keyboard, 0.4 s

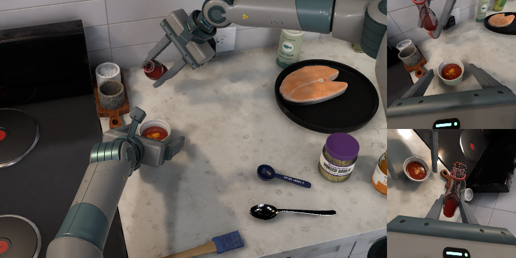R -79 841 976, -59 80 9, -60 -51 62, 45. L -68 924 849, 26 57 78, 95 0 -31, 116. Camera 954, 2 73 69, 100 -2 0

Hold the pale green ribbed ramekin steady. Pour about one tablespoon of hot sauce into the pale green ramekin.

R> d7 r10 w11 k14 e7 j5 x15 L> a4 r10 s12
